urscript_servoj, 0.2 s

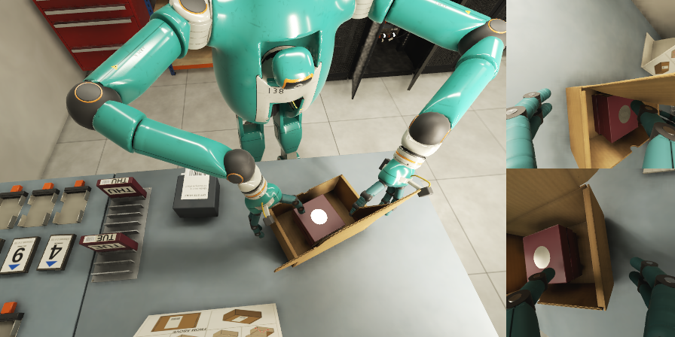R joints 79 65 -85 110 -105 45 -24, 480 -137 78, 28 36 -89, 8 -93 -35, 109, tips 0 -61 146, 12 65 146, -12 65 147. L joints 74 58 -73 102 -104 46 -20, 530 93 106, 34 -45 -83, 2 -88 48, 115, tips 0 67 145, 12 -65 147, -12 -65 146. Torso joints 485. Base. Camera 690 -252 717, -52 12 -85, 27 96 -3
servoj([1.3769, 1.1280, -1.4763, 1.9278, -1.8241, 0.7876, -0.4157]) # right
rq_move(34) # right
set_thumb([0.000, -0.061, 0.146]) # right
set_index([0.012, 0.065, 0.146]) # right
set_middle([-0.012, 0.065, 0.147]) # right
servoj([1.2964, 1.0088, -1.2729, 1.7849, -1.8159, 0.8111, -0.3554]) # left
rq_move(22) # left
set_thumb([0.000, 0.067, 0.145]) # left
set_index([0.012, -0.065, 0.147]) # left
set_middle([-0.012, -0.065, 0.146]) # left
set_torso([0.485])
set_base([0.000, 0.000, 0.0000])

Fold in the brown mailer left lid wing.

servoj([1.3787, 1.2356, -1.4441, 1.9226, -1.6505, 0.7667, -0.6486]) # right
rq_move(28) # right
set_thumb([0.000, -0.065, 0.146]) # right
servoj([1.3074, 0.9944, -1.2959, 1.9259, -2.0066, 0.9196, -0.0765]) # left
set_thumb([0.000, 0.068, 0.144]) # left
set_index([0.012, -0.065, 0.146]) # left
set_base([0.000, 0.000, 0.0005])
